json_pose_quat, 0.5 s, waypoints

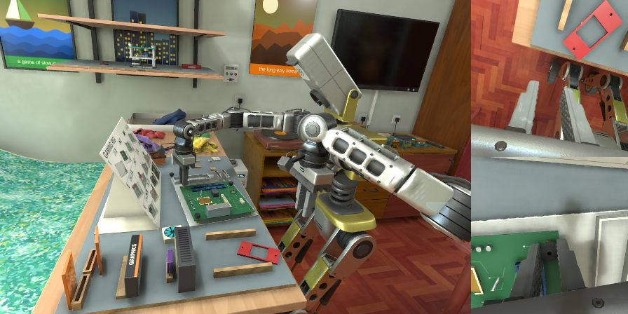R 557 -153 66, 0 0 -100, 30 -95 0, 18. L 288 299 207, 0 0 -100, 6 -100 0, 26. Base. Camera 614 822 558, -24 -90 -36, -97 23 8
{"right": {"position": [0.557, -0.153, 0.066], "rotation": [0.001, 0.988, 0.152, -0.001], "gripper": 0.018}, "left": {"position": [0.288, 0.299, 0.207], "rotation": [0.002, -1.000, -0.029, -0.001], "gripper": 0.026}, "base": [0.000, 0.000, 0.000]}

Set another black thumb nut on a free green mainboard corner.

{"right": {"position": [0.557, -0.152, 0.054], "gripper": 0.000}, "left": {"position": [0.288, 0.299, 0.206], "gripper": 0.025}}
